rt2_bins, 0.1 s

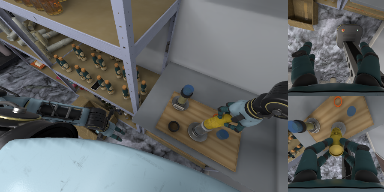R 372 -250 328, 16 -1 -99, -68 -72 -11, 14, tips 19 -14 130, 19 16 131, -19 18 131, -19 -17 131. L 198 239 134, 0 0 -100, 0 -100 0, 112, tips 19 66 131, 19 -66 131, -19 -66 131, -19 66 131. Base. Camera 116 21 780, 48 16 -86, 31 -95 0

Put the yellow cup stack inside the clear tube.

0 127 128 127 128 128 128 255 128 128 128 128 128 128 128 128 128 128 128 128 128 128 128 128 128 128 0 128 128 128 128 128 128 128 128 128 128 128 128 128 128 128
